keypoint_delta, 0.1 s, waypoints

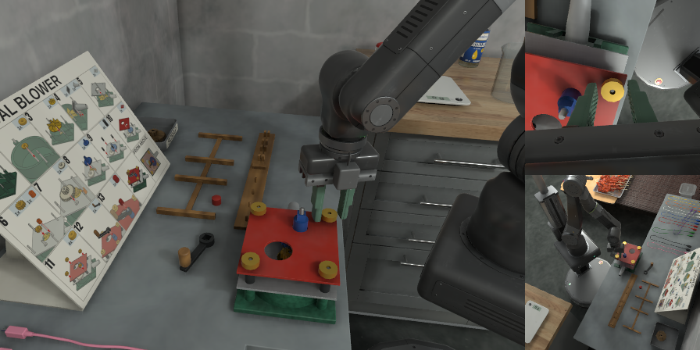R 126 412 513, 0 100 1, 98 0 19, 35. Base. Camera 514, 2 55 83, 100 -3 0

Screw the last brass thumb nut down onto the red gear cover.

R499500499521501468482501533 B501500500
